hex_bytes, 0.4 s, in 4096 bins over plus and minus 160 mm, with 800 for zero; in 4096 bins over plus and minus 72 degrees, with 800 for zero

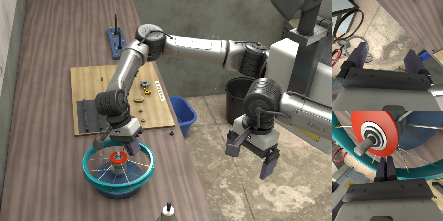R -60 894 998, 38 91 -14, -78 40 48, 3. L 230 690 748, 0 100 0, -64 0 77, 94. Base. Camera 1830, 3 60 80, 100 -5 0

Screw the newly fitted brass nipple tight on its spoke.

7FF8057F891B7FF79CF61800800800800800800000800800800
